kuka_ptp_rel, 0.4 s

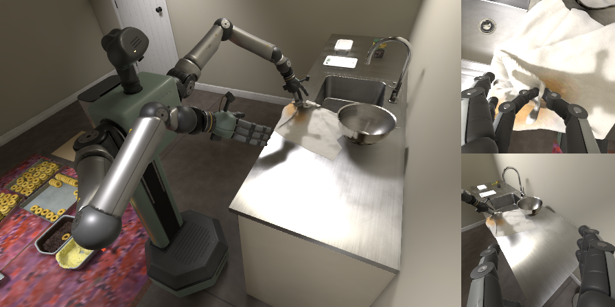R joints 95 43 -56 129 -65 -11 -148, 514 21 1302, 54 71 -44, 81 -59 5, 126, tips 0 -75 145, 23 74 147, 0 74 147, -23 74 147. L joints -14 116 -24 85 -22 21 -157, 513 694 992, 47 5 -88, 13 -99 2, 0, tips 0 12 145, 23 -77 145, 0 -5 147, -23 -77 145. Torso joints 753. Camera 788 -583 1795, -38 63 -67, 89 45 -8

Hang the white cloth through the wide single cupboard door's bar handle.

L: PTP_REL {A1 8.97, A2 1.46, A3 -3.45, A4 13.93, A5 1.67, A6 -4.58, A7 3.22}
L: GRIP(0.3)
